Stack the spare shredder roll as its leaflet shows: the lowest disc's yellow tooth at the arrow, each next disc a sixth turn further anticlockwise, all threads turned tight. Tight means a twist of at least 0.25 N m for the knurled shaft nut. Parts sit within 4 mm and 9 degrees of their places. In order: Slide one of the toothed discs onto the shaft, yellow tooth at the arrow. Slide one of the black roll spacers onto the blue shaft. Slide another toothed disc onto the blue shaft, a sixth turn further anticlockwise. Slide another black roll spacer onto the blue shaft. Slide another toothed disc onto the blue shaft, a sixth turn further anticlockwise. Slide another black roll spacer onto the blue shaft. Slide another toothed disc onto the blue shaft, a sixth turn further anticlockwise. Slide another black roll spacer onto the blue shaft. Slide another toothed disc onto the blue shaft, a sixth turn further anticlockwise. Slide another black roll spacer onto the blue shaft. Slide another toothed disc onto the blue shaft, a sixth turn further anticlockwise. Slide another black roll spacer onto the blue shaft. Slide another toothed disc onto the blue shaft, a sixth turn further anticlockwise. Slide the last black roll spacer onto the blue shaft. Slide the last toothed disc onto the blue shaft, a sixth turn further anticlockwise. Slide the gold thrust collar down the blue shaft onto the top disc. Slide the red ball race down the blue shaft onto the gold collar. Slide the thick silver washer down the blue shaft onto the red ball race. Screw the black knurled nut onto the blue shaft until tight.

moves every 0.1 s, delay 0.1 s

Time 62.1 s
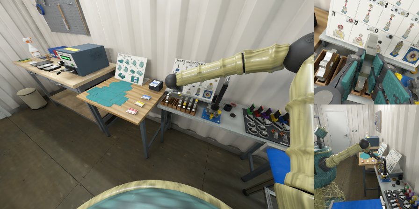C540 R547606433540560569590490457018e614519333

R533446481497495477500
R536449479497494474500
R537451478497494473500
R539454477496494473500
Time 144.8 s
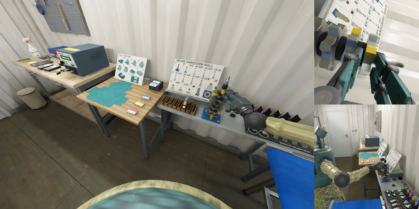C540 R618598395492500600501400500026e688562244

R509503472498500503512
R515506484496499507500
R525511500494499511518
R536517515490500516500
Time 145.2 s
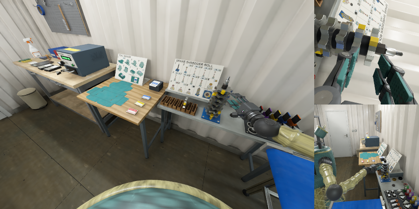C540 R624600386492504600508400505043e689582227

R544521524487500520518
R544522530486500521500
R540524534486499521509
R531525537486498521500
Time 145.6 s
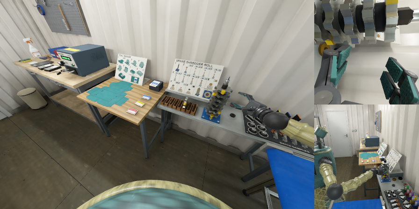C540 R641609397488520597536410523073e689580228

R522526539486498520500
R512525538487498518500
R504522535489498515500
R500520533490497513500
